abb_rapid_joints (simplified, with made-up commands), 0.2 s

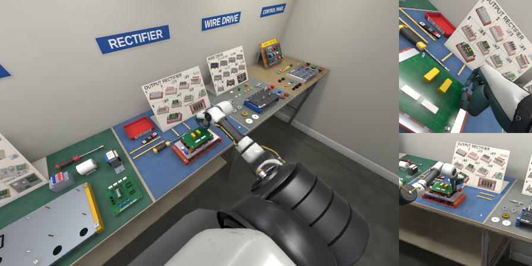R joints 11 39 89 45 -60 -10, 508 -444 81, 8 1 -100, 99 14 8, 7, tips 17 31 106, 18 62 107, 6 44 66, -10 41 58, -22 41 53. Torso joints 447. Base. Head -39 48. Camera 52 -56 698, 52 -42 -75, -63 -77 0
MoveAbsJ [11.1,38.9,89.5,44.9,-59.8,-9.6], v10, fine, tool0;
g_MoveTo 7.0;
Set_thumb [17.2,31.0,105.5];
Set_index [18.0,62.0,107.5];
Set_middle [6.5,44.1,66.4];
Set_ring [-9.9,41.2,58.2];
Set_little [-21.9,41.1,52.7];
Set_torso [447.3];
Set_base [0.0,0.0,0.0];
Set_head [-39.3,48.0];

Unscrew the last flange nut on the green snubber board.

MoveAbsJ [9.4,32.2,92.9,20.7,-61.5,17.1], v500, fine, tool0;
g_MoveTo 7.1;
Set_thumb [18.1,31.3,106.5];
Set_index [17.7,62.3,107.4];
Set_middle [6.5,44.1,71.3];
Set_ring [-9.9,41.3,61.7];
Set_little [-21.7,40.1,55.0];
Set_base [-0.1,0.0,0.0];
